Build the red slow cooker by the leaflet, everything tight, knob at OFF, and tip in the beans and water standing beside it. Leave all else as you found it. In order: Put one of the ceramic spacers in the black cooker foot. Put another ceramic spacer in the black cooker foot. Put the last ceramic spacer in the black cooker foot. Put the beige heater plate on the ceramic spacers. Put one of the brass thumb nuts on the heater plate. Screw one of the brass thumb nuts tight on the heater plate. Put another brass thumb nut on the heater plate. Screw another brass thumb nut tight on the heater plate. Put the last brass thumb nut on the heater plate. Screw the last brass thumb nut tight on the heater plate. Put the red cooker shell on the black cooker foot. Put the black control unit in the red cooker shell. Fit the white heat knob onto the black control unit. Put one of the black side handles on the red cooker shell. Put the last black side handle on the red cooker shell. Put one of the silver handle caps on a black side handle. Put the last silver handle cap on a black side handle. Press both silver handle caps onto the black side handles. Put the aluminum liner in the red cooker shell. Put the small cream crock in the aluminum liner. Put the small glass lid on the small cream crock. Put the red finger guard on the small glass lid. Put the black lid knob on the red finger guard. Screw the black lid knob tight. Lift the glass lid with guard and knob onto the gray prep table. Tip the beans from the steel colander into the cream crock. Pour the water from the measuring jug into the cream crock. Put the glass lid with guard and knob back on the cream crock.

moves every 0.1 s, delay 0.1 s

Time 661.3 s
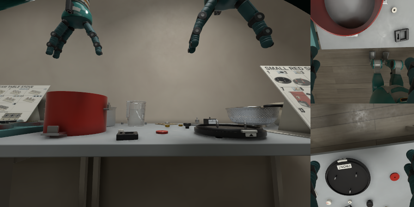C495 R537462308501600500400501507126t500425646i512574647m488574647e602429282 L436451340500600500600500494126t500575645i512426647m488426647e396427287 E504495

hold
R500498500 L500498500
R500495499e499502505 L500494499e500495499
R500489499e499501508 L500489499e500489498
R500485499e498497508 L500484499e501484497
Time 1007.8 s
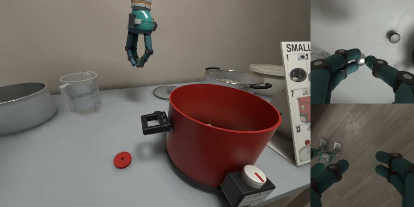C529 R623493219500600499589500454040t500471646i512528647m488528647e603450148 L486519360489599499576508436007t500513646i512489646m488487647e425443331 E546529

L551495468497520502500t500499500
L551494469497521502500t500497499i500501500m500503499
L551495469497520501500t500495498i500502499m500505498
L552496468496520501500e550499497
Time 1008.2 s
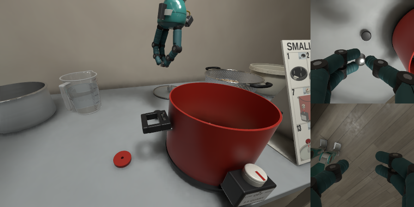C529 R623492219500600500589500454040t500471646i512528647m488528647e603450148 L511516345486599498550506414007t500512645i512489646m488487646e448441334 E546529

L552495468496520501500t500496499i500501500m500504499e552499493
L551495468496521501500i500501500e552501490
L551496469496521501500i500502500m500505499
L551496469496520501500t500497499m500504498
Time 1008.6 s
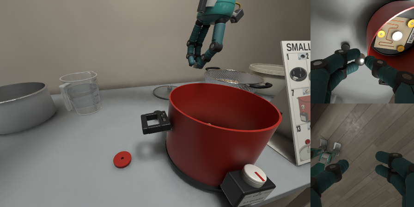C529 R623493219500600500589500454040t500471646i512528647m488528647e603450148 L530514333483598497525501403007t500512645i512489646m488487647e465441331 E546529

L552495469496520501500t500498499i500501499
L548498470496520501500
L545503472496519501500t500498499m500503499
L539513476497517501500
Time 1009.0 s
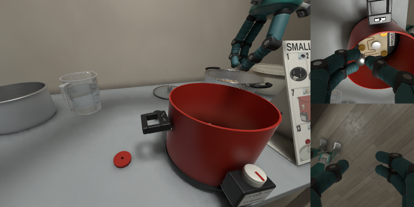C529 R623492219500600499589500454040t500471646i512528647m488528647e603450148 L552513320480598496496495400007t500512645i512489646m488488646e487445323 E546529

L531522482497514501500
L519524489498509500500t500496499i500501500m500504499
L509519494499504499500
L503510498500501499500
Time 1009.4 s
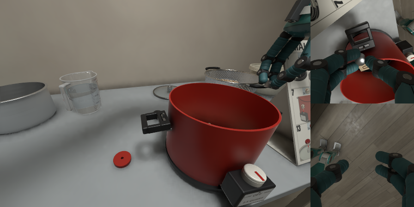C529 R623493219500600499589500454040t500471646i512528647m488528647e603450148 L563521313478597496479491403007t500512645i512489646m488487646e502453313 E546529

L501504500t500498499
Lm500503499
Li500501500
L499501500t500499499i500500501m500502499
L496505498
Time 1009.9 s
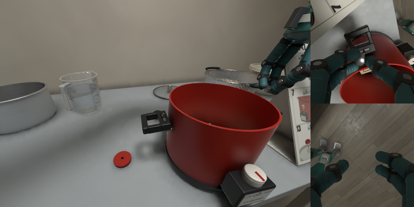C529 R623492219500600500589500454040t500471646i512528647m488528647e603450148 L564523313478598496478491403007t500512645i512489646m488487647e503455312 E546529

L494510497t500499500
L493512497t500498500i500501499m500503499
L493512497e496500504
L495510498
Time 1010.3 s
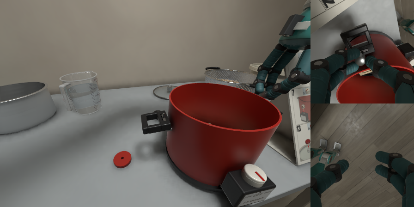C529 R623492218500600500589500454040t500471646i512528647m488528647e603450148 L561527312478598496478491403007t500513646i512489646m488487646e501456315 E546529

L497507499m500502499
L498507500t500499499i500499500
L499506500
L499504500m500501500
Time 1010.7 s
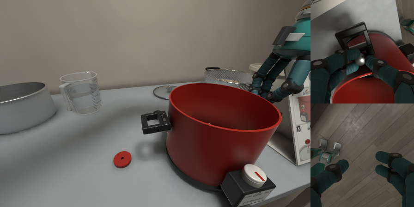C529 R623493218500600500589500454040t500471646i512528647m488528647e603450148 L560531311478598496478491403007t500513646i512489646m488487646e500456315 E546529

Lt500497499i500501500m500503499
L500500500t500496499i500503500m500504499
Lt500495498i500503499m500505498
Lt500497499i500502499m500504499
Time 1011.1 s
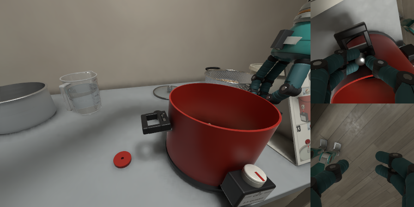C529 R623493219500600500589500454040t500471646i512528647m488528647e603450148 L560532311478598496478491403007t500512645i512489646m488487646e500457315 E546529

Lt500499500i500500499m500501500
Lt500501500i500498500m500499500
Lt500503500i500497500m500497500
Lt500503500i500496501m500496500
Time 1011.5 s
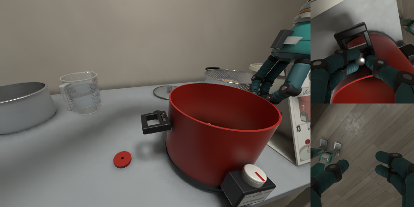C529 R623493219500600500589500454040t500471646i512528647m488528647e603450148 L560532311478598496478491403008t500513646i512489646m488487647e500457315 E546529

Li500497500m500497500
Lt500502500m500499500
Li500499500
hold
Lt500501500i500499501
